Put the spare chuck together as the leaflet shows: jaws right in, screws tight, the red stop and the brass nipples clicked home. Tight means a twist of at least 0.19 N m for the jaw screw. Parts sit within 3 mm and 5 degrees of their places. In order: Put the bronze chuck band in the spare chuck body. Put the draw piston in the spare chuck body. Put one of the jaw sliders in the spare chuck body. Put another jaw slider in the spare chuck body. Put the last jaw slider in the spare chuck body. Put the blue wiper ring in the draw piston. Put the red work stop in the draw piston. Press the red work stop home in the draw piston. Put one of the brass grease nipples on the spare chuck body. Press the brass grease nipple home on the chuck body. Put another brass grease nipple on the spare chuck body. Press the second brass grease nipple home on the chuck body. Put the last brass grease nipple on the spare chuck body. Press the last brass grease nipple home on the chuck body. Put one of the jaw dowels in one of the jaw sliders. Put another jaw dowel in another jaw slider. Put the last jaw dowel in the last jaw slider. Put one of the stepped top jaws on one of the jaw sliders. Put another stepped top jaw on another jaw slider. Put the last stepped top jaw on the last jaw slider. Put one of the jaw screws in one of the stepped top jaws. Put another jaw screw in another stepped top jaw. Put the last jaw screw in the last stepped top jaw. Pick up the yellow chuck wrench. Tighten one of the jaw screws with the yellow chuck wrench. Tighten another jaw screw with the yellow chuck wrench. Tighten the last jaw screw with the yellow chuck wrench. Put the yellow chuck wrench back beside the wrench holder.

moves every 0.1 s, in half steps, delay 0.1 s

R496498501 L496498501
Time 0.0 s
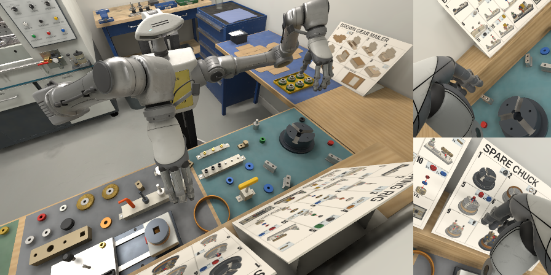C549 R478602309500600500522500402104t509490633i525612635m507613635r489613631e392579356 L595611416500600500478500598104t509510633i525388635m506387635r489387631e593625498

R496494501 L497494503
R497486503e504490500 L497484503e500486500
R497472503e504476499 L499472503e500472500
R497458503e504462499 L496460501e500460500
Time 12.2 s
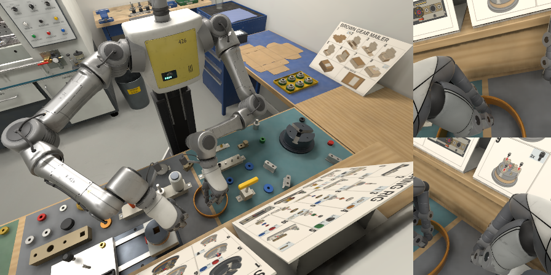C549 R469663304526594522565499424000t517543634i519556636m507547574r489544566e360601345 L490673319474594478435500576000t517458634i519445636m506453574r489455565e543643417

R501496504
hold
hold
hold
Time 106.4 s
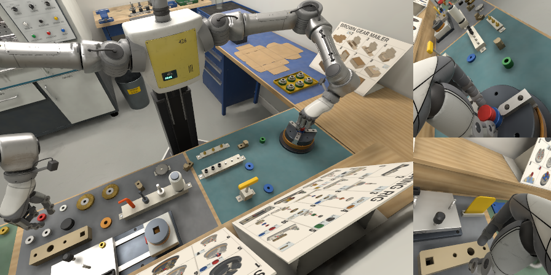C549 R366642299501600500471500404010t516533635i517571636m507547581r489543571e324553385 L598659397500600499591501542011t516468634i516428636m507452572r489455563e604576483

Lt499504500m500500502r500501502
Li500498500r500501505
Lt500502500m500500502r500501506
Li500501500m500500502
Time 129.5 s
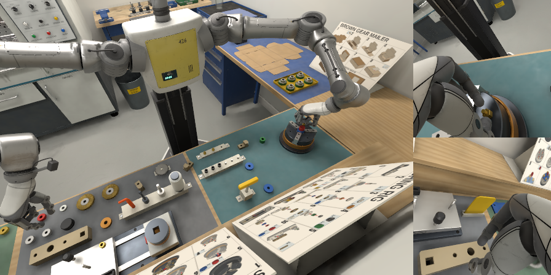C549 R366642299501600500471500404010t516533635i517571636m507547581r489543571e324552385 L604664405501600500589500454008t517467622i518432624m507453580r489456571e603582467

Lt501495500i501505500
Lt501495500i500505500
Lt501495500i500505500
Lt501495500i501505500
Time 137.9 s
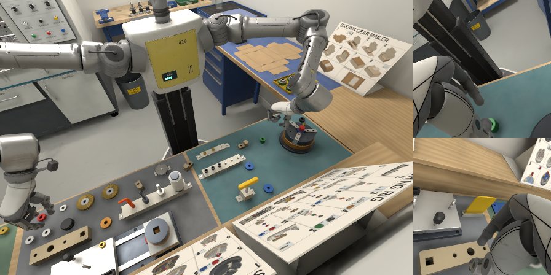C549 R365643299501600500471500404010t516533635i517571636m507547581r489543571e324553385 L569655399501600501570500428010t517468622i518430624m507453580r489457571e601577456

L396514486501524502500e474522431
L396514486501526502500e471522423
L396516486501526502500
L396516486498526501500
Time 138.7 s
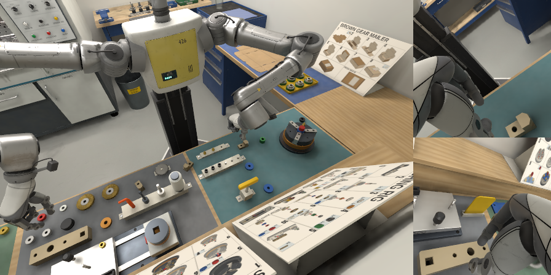C549 R365643299501600500471500404010t516533635i517571636m507547581r489543571e324552385 L523662391501600501537500407010t517468622i518430624m507453580r489457571e586587425

L401530487500524500500
L411530487500522500500
L424532491499520503500
L449530496499516503500
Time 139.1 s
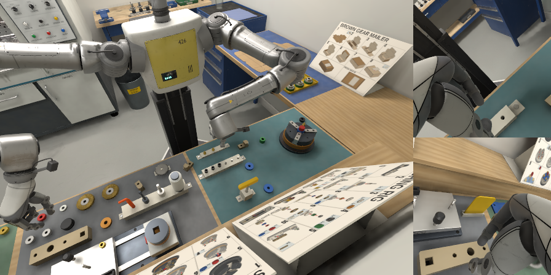C549 R365643299501600500471500404010t516533635i517571636m507547581r489543571e324552385 L503668388501600501520501402010t517468622i518430624m507453580r489457571e570593410

L474524499498510501500
L492512501
hold
hold
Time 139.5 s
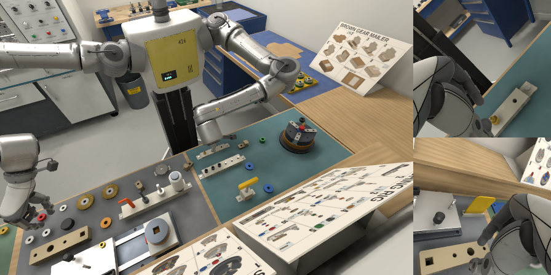C549 R365643299501600500471500404010t516533635i517571636m507547581r489543571e324552385 L495673387501600501512500401010t517468622i518430624m507453580r489457571e563597405

hold
hold
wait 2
L501500504500504500500
L501500504500508500500
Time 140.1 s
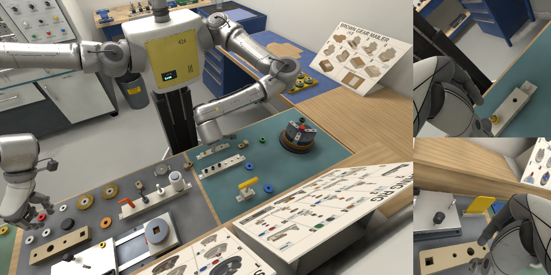C549 R365643299501600500471500404010t516533635i517571636m507547581r489543571e324552385 L495673387501600500512500401010t517468622i518430624m507453580r489457571e563597405

L501500504500510500500
L501500502500512500500
L501502502500512500500
L501502504500512500500e488496492
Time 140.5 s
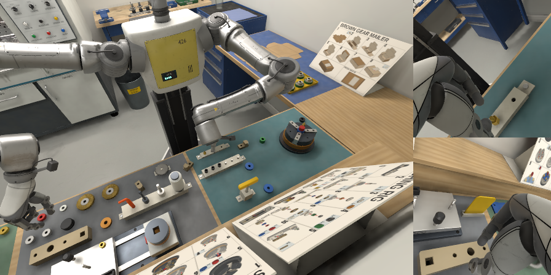C549 R365643299501600500471500404010t516533635i517571636m507547581r489543571e324552385 L495673387501600501505501400010t517468622i518430624m507453580r489457571e562598405

L501502504498512501500
L501502504498512501500
L501504504500512500500
L501506504500512500500
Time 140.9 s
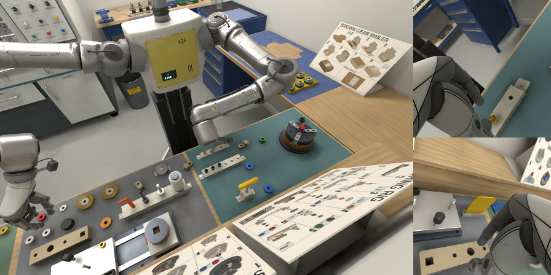C549 R365643299501600500471500404010t516533635i517571636m507547581r489543571e324552385 L496674387500600500497500400010t517468622i518430624m507453580r489457571e561597404

L501520502500508500500
L501534502
L501536504
L501528504
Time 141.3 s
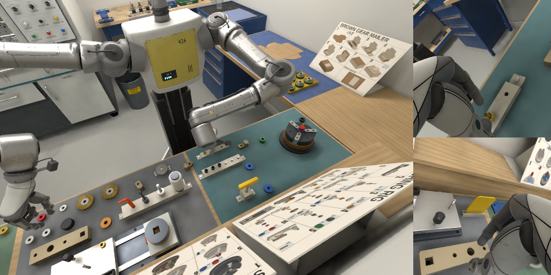C549 R365643299501600500471500404010t516533635i517571636m507547581r489543571e324552385 L496677387500600500491500400010t517468622i518430624m507453580r489457571e559600403

L501514502
hold
hold
Lt501496500i500503501
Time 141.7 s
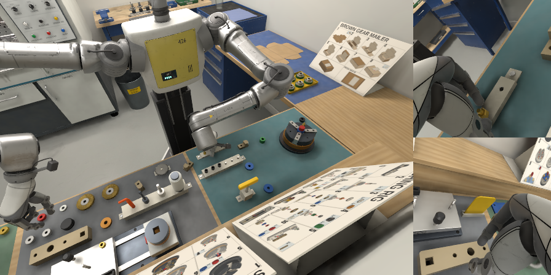C549 R365643299501600500471500404010t516533635i517571636m507547581r489543571e324552385 L496682387500600500491500400010t517468622i519430623m507453580r489457571e559602403

Lt501495500i500504501
Lt501495500i500504500
Lt501495500i500505500
Lt500501500
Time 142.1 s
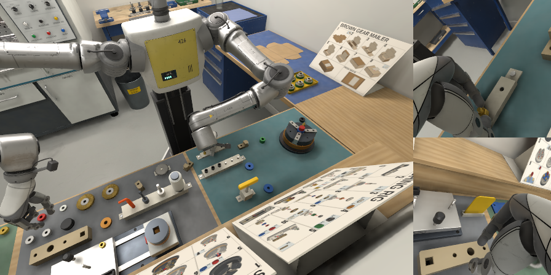C549 R365643299501600500471500404010t516533635i517571636m507547581r489543571e324552385 L496682387500600500491500400004t517464622i519434623m507453580r489457571e559602403

L501502504t500501500i500504501
Lt500497499i500501499r500500499
Lt501492498i501503498m500500497r500500497
L501496502
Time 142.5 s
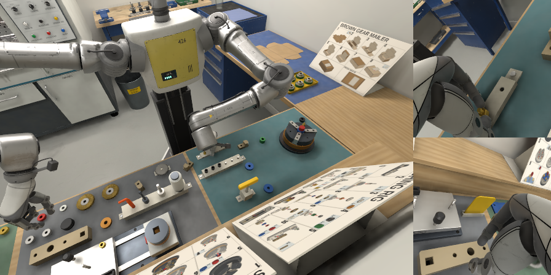C549 R365643299501600500471500404010t516533635i517571636m507547581r489543571e324552385 L496682387500600500491500400003t517464622i519436623m507453580r489457571e559602403

L501484504t500495499i500503499m500500496r500500497
L501470504m500500497r500500497
L501458504m500500497r500500497
L507452502500494500500m500500497r500500497e507466497
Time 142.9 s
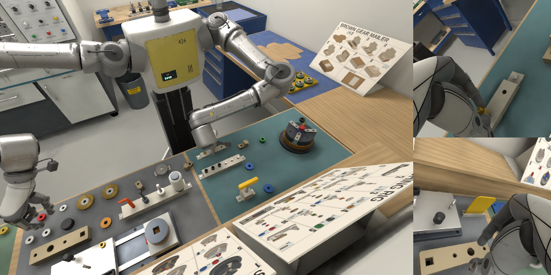C549 R365643299501600500471500404010t516533635i517571636m507547581r489543571e324552385 L496679387500600500491500400002t518462622i519435623m507453575r489457567e559601403

L520452503500484500500
L541454501500474500500t501495499i501504499m500500497r500499498
L563460502500466500500
L576466503500460500500
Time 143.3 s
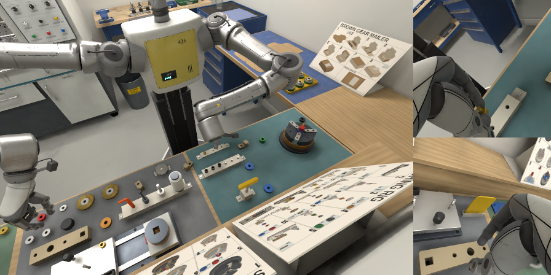C549 R365643299501600500471500404010t516533635i517571636m507547581r489543571e324552385 L501669387501600500504500400001t518462622i519435623m507453571r489456564e565594406

L581472504500460500500m500499499r500499499
L582476503500460500500
L582478501500460500500e554478558
L584482500500460500500e551478560
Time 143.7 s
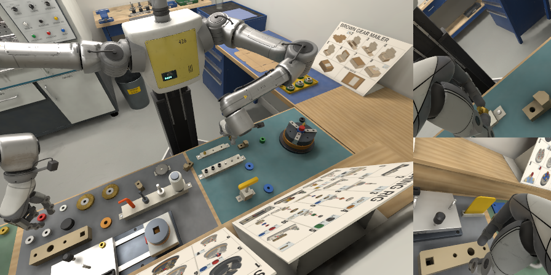C549 R366643299501600500471500404010t516533635i517571636m507547581r489543571e324552385 L518663387500600500533500405002t518461622i519435624m507452570r489455562e579589418

L584484502502462499500e546480559
L585486504502460499500e542482559
L584486502500460500500
L584488502500462500500
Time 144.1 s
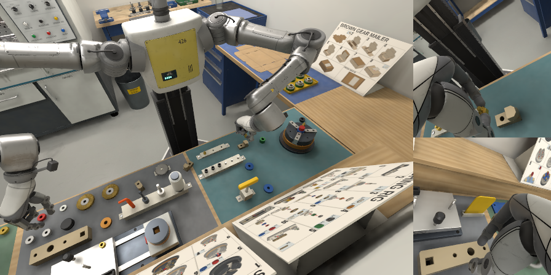C549 R365643299501600500471500404010t516533635i517571636m507547581r489543571e324552385 L535660387501600501558500419002t518461622i519435624m507452570r489455562e590584431

L586490501500462500500
L586492501499460498500
L584492502499460498500
L584492502499460498500e519488544
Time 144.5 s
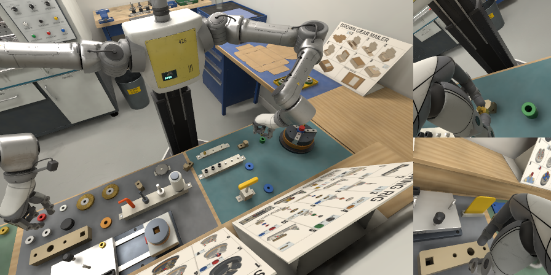C549 R365643299501600500471500404010t516533635i517571636m507547581r489543571e324552385 L553658386501600501579500438002t518461622i519435624m507452570r489455562e596582444

L585494504500460500500e516486541
L587494503500462500500
L586496501497462499500
L586498501497460499500
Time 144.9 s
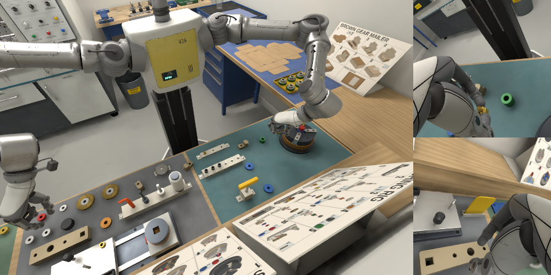C549 R365643299501600500471500404010t516533635i517571636m507547581r489543571e324552385 L570657386500600501593500462002t518461622i519435624m507452570r489455562e600580453

L584500502499460498500
L585502504499460498500
L584504502499460498500e505500518
L582506503500462500500e504502509
